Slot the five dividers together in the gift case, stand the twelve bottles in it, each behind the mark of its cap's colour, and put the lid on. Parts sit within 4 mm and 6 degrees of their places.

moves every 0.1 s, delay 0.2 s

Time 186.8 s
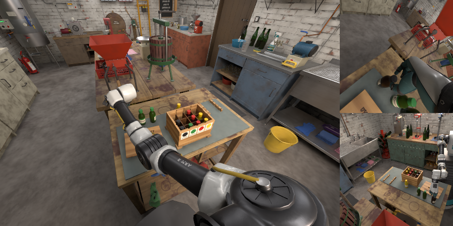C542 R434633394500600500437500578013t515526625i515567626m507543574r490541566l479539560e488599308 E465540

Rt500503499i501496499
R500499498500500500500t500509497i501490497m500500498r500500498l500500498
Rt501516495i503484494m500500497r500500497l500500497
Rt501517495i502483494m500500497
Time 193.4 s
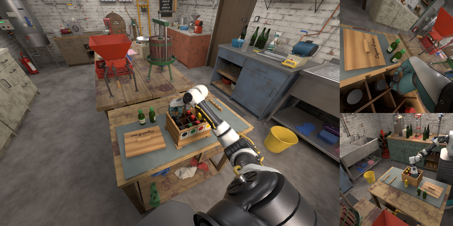C542 R511632388496600502411495545012t516527625i516565626m507545563r490543556l478541551e570608310 E465540

Ri499503500
R499495499i499504500
R499489499
R499482502500501500500
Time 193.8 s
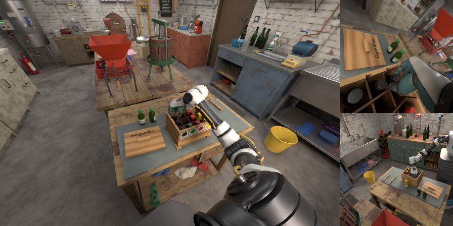C542 R511632388495600502411495545015t516525625i516566626m507545563r490543556l478541551e570608310 E465540

R501476507500503500500i500504500
R503477516499507499500t500498500i500505500m500499505r500499502l501498502
R507481529499513499500m500499506r500498506l500498505
R509488538499517498500t499499500i499503500m500500506r500499504l500498505
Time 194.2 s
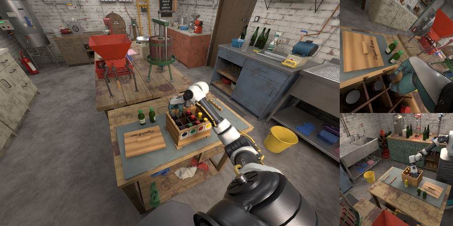C542 R511626389496600502412495547016t516525625i515567625m507545563r490543556l478541551e570606312 E465540

R511492543499518498500i500499500m499500506r500499503
R511496542499518498500i500498500m499500505r500500502l501500502
R511499539500517498500m500499503l501500502
R509500531500513498500m500500502r500500502
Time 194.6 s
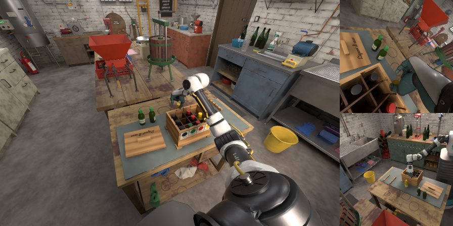C542 R515621403497600501423498564020t515523625i515573625m507544570r490541561l478539556e559604319 E465540

R506500523501508498500i500499500r500500502l500500502
R504501514501504499500r500500502
R502504505501502499500r500500502
R501505500
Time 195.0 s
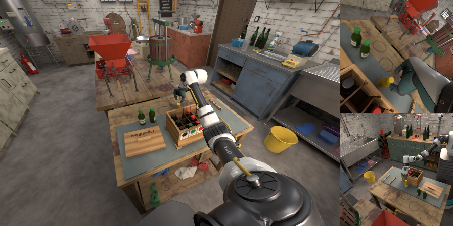C542 R519622416499600500436500577018t515524625i515571626m506543574r490541563l479539558e548599325 E465540

Rr500499501
hold
hold
hold
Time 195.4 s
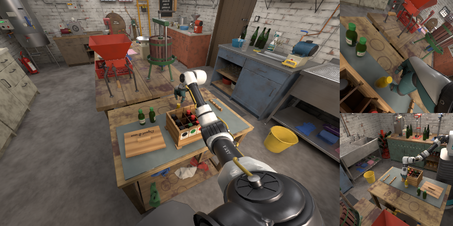C542 R520624418500600500437500578018t515524625i515571626m506543574r490541565l478539559e547599325 E465540

hold
hold
hold
R499497498
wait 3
R499504499
R499510499
R499518498
R499521499t500505500i500494500
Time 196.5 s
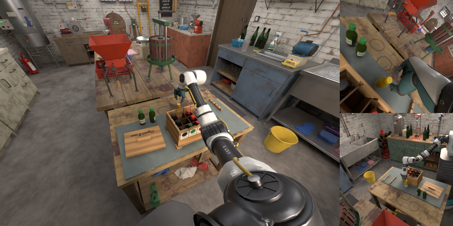C542 R520624418500600500437500578018t515524625i515571626m506543574r490540566l478539559e547600325 E465540

R499520498
R500513499t500505500i500494500
R500505498t500505500i500494500
Rt500500499i500494500
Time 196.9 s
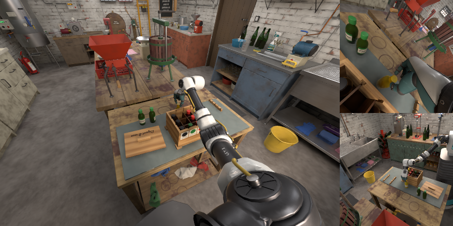C542 R519632418500600500437500578013t515527625i515567626m506543574r490540566l478539559e546602323 E465540

Rt500503499i500496499
Rt501510497i502490496m500500498r500500498l500500499
Rt502518495i503486494m500500497r500500497l501500497
Rt502519494i503484494m500500497r500500497
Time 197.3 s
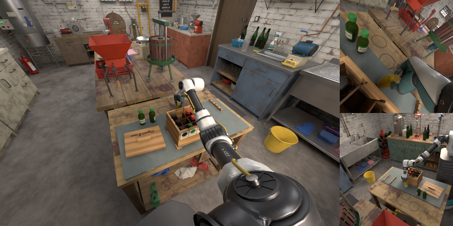C542 R519634418500600500437500578011t515527624i515563626m506543574r490540566l478539559e546603323 E465540

Rt502518495m500500497r500500497l501501497
R500494499m500500497r500500497
R500488499m500500497r500500497l501501498
R500475499m500500497r500500497l500500498
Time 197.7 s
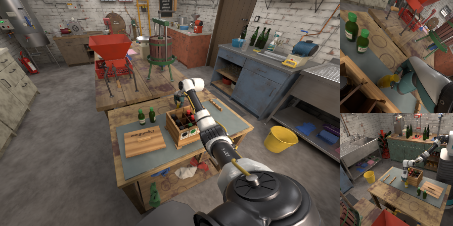C542 R519634418500600500437500578008t515529624i516562625m506544571r490540562l479539556e546603323 E465540

R500460498
R502449497500497500500m500500497r500501498l500500498
R504444496500492500500
R508442494500487500500m500500497r499501498l500501498
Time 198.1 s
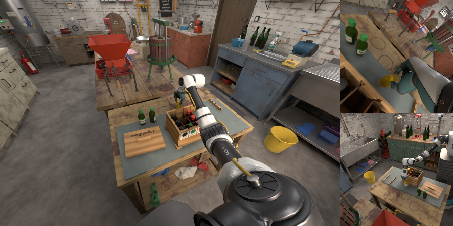C542 R519626418500600500437500578008t515530624i516563625m506544567r490540559l479540553e546600324 E465540

R514443491500484500500
R521449486499483501500
R530456481500483501500m500501499r500502499l500501499
R537468478500484500500
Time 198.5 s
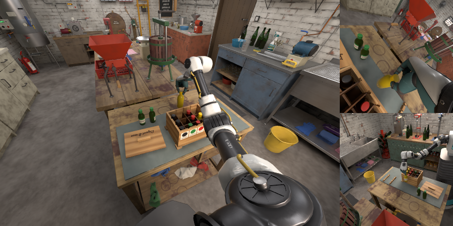C542 R522607417500600501428500569008t515530624i516563625m506544564r490541557l479540552e549590330 E465540

R541481476500485500500
R537494477499487500500
R530502481499491500500
R519505487500495500500
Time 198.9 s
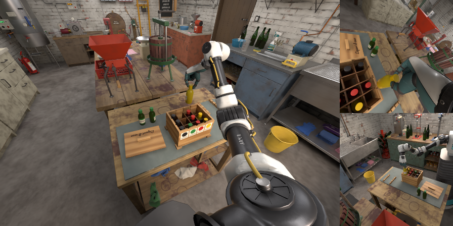C542 R536592409500600501413500549009t515530624i516563625m506545563r490543556l478542550e561582330 E465540

R510504492
R503502495
hold
hold
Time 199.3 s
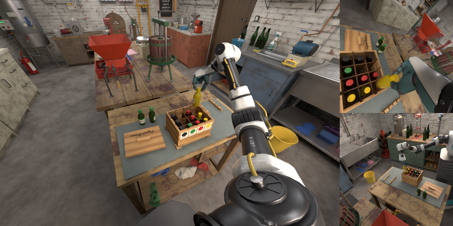C542 R545594404500600500409500541009t515530624i516563625m506545563r490543556l478542550e572581325 E465540

hold
hold
hold
R501503499
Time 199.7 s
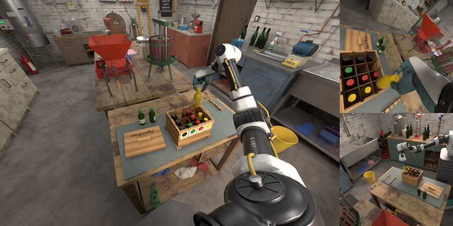C542 R545595403500600500409500541009t515530624i516563625m506545563r490543556l478542550e573581324 E465540

R502510499
R502520500
R501525500
R500526499t503517495
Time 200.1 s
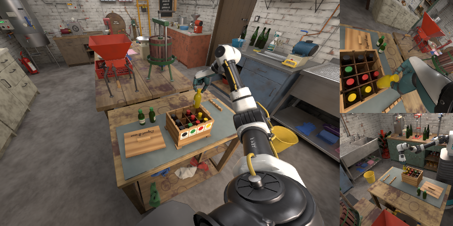C542 R545597404500600500409500541009t515530624i516563625m506545563r490543556l478542550e574582324 E465540

R499524498
R500526498
R499530498
R499535497
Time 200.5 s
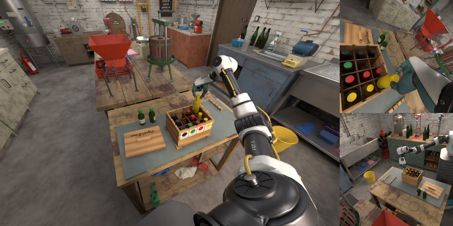C542 R546608404500600500409500541009t516530624i516563625m506545563r490543556l478542550e576585321 E465540

R499536496502500500500
R499532495503500499500
R498526494504500499500
R498517495503500499500
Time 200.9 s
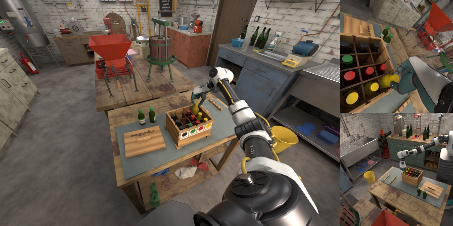C542 R546622404500600501409500541009t516530624i516563625m506545563r490543556l478542550e577590318 E465540

R499510496
R500504498
hold
hold
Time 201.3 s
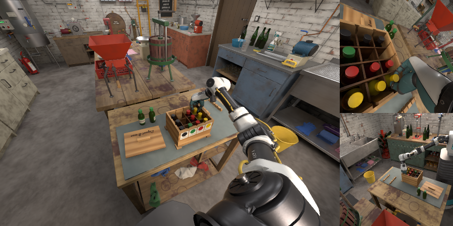C542 R545631403501600504409500541009t516530624i516563625m506545563r490543556l478542550e579593315 E465540

hold
Rt501509498i501492498
Rt500499500i500499500
Rt500498500i500502500
Rt500497500i500503500
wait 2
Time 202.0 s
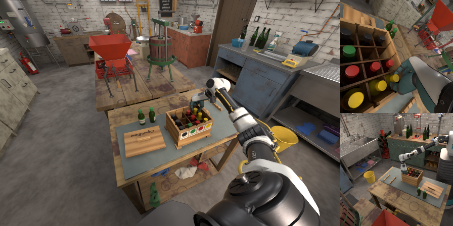C542 R545632403501600504409500541012t516527624i516565625m506545563r490543556l478542550e579593315 E465540

R499495498
R499489499
R496480499t500497500i500503500m500499504r500500503l501498502
R490474499t499497500m500498507r500499504l501498505
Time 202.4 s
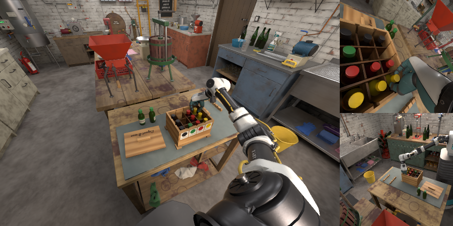C542 R545631403501600504409500541014t516526624i516567625m506545563r490543556l478542550e579593315 E465540

R478473500500501500500i499503500m500499508r500498507l500499504
R462478501500502500500m500500506l500499506
R450484501500503500500m500501504r500501503
R444489502499505500500m500500502r500500502l501500504
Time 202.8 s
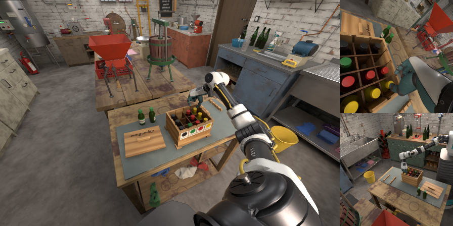C542 R539622403501600504409500542018t515523624i516570625m506543570r490541562l478540555e577592317 E465540

R444493502499506500500m500500502r500500502
R444495502499507500500
R444497502499507500500r500499501
R444499502499507501500r500499501
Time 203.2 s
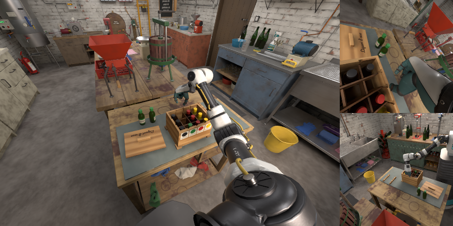C542 R518619405501600503412500548018t515523624i515570625m507543574r490541565l479539559e560599322 E465540

R444500501499506501500
R444501501499506501500
R446502501500505500500
R451503501500503500500
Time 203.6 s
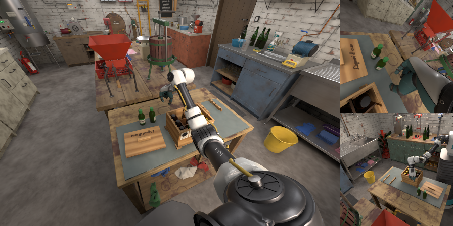C542 R496619406500600500417500556018t515523624i515570625m507543574r490540566l479539560e537603324 E465540

R460503501
R471503501
R483504499
R493505499
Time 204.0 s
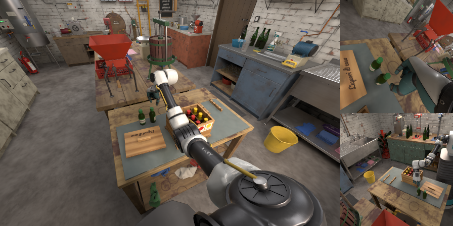C542 R478621407500600500419500559018t515523624i515570625m507543574r490540566l479539560e520600324 E465540

R498504499
hold
R500499498
hold
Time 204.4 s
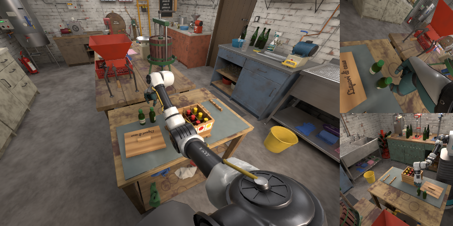C542 R474623408500600500419500559018t515523624i515570625m507543574r490540566l479539560e516600323 E465540

hold
hold
R500504499
R500510498
R500518498
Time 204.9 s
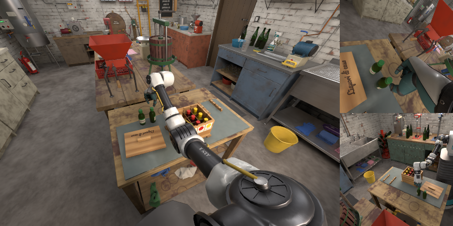C542 R474624408500600500419500559018t515523624i515570625m507543574r490540566l479539560e516600323 E465540

R499522498t500505500i500495500
R499519498
R499512498t500505500i500495500
R500505499t499504500i500495500
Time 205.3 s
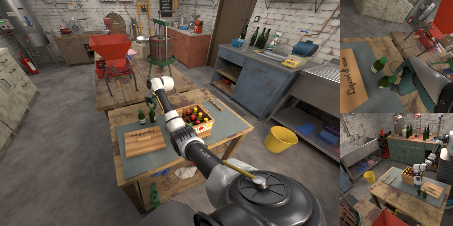C542 R474632408500600500419500559015t515525624i515568626m507543574r490540566l479539560e516602321 E465540

Rt499504500i500494500
Rt500500499i500498500
Rt501506498i501493497m500500499r500500499l500500499
Rt501513496i502487495m500500497r500500497l500500497
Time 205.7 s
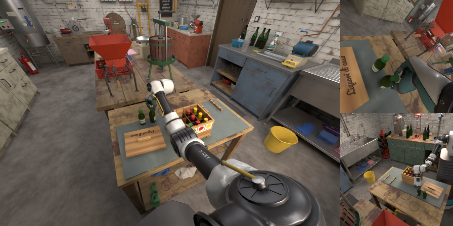C542 R474634408500600500419500559010t515529625i515564626m507543574r490540566l479539560e517603321 E465540

R500498498t502518495i503483494
Ri503485495m500500497r500500497l501500497
Rm500500497r500500497l501501498
R500494498m500500497l501501498
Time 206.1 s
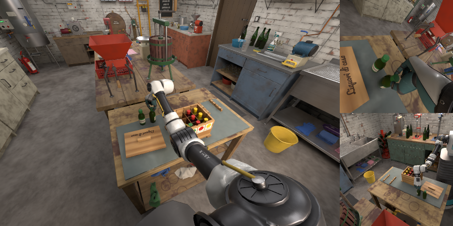C542 R474634408500600500419500559008t515529624i515563625m507543572r490540563l479540557e517603321 E465540

R500487499m500500497r500500497l500500498
R500474499500498500500
R502459498500494500500t502516495m500500497r500501497l500500498
R507448496501490500500
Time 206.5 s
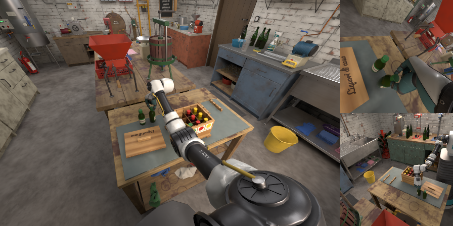C542 R475632407500600500419500559008t515530624i516563625m507543568r490540560l479540554e517603321 E465540

R513444495501488500500m500500497l500501498
R521445492500487500500m500501498r499501498
R529449490499487500500
R537456487499487500500
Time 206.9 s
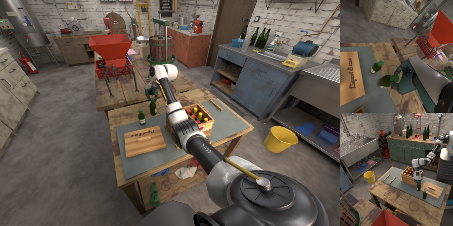C542 R478613406500600501412500547008t515530624i516563625m507544565r490541557l479541552e518597326 E465540

R544464485500486500500m500501499r500502499l500501499
R549473484500486500500
R552481483499487500500
R553488483499488500500
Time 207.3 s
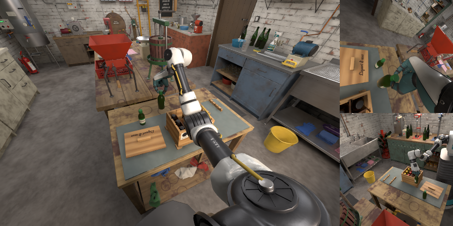C542 R493597402500600501405500530009t515530624i516563625m507545563r490542556l478542551e529590330 E465540

R551493483499489500500
R543498485499491500500
R533500488
R522501491500498500500
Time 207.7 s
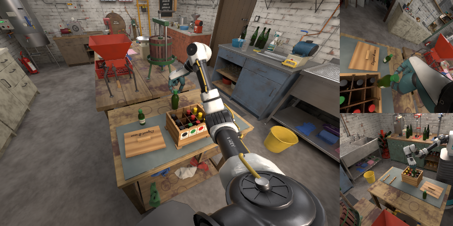C542 R514593395500600501401500514009t515530624i516563625m507545563r490543556l478542551e549588330 E465540

R511501494
R504501497
hold
Rt503516495i501485495
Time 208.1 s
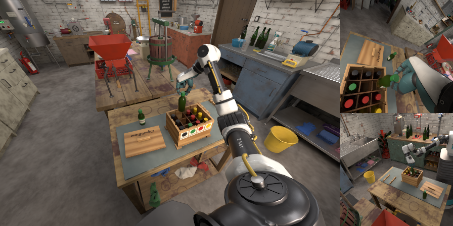C542 R521594393500600501401500511009t515530624i516563625m507545563r490543556l478542551e561587328 E465540

hold
hold
hold
R500503498
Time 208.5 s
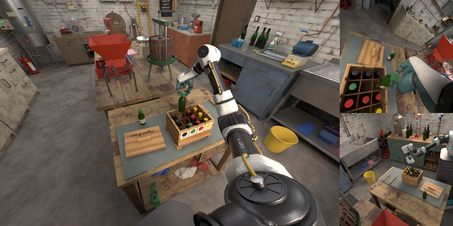C542 R522595393500600500401500511009t517530624i515563625m507545563r490543556l478542551e562588327 E465540

R500510499
R500519500
R499525500
R499526499
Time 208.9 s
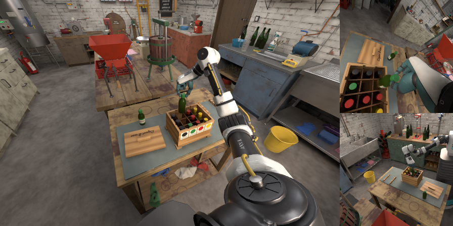C542 R522598393500600500401500511009t517530624i515563625m507545563r490543556l478542551e562588327 E465540

R499525498500500501500
R500526498
R500530498
R500535498
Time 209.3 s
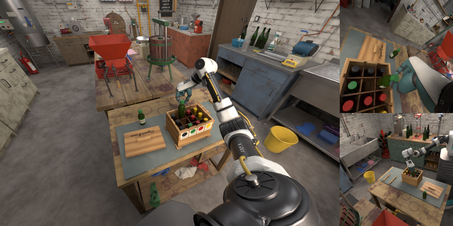C542 R521609393500600500401500511009t517530624i515563625m507545563r490543556l478542551e564593324 E465540

R499537498t500516495
R499533498
R500526498
R500517499
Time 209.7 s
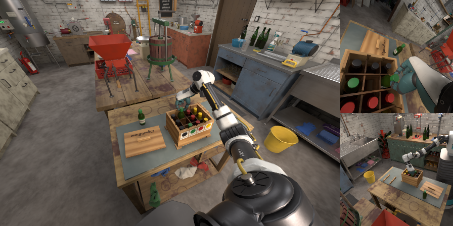C542 R521624393499600500401499511009t517530624i515563625m507545563r490543556l478542551e565598320 E465540

R500510499
R499504498
R500500498
hold
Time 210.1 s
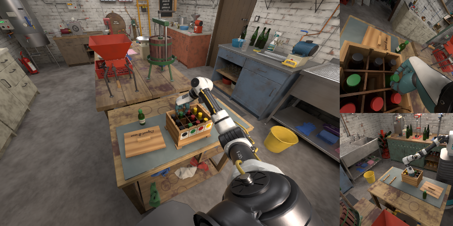C542 R521632393499600500401499511009t516530624i515563625m507545563r490543556l478542551e564601318 E465540

hold
Rt500508498i501492498
Rt501500500i500499500
Rt500498500i500502500
Rt500496500i500504500
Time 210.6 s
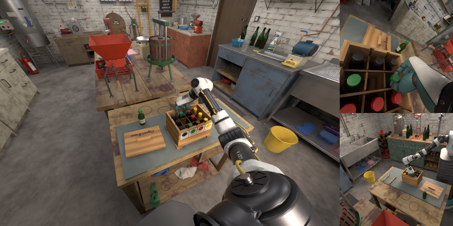C542 R521632393499600500401499511009t516530624i515563625m507545563r490543556l478542551e564601318 E465540

hold
hold
hold
Rt500499500m500499503r500498502l500499502
